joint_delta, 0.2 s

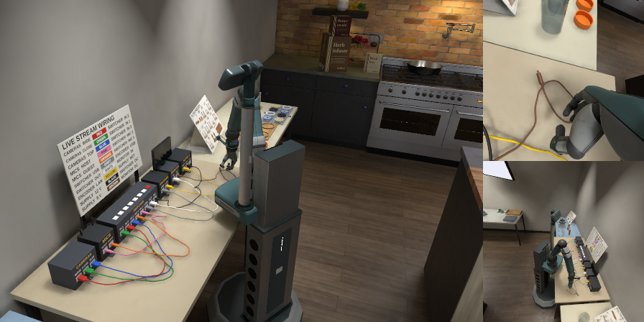R joints 19 14 139 23 72, 390 -76 918, 7 58 -81, 2 -81 -58, 11, tips 17 29 106, 18 66 108, 6 44 74. Torso joints 647. Base. Camera -1132 1162 2043, 65 -59 -48, -66 -75 3

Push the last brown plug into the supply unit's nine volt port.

R506507499498494501t500499500i500500500m500500500 B500500500
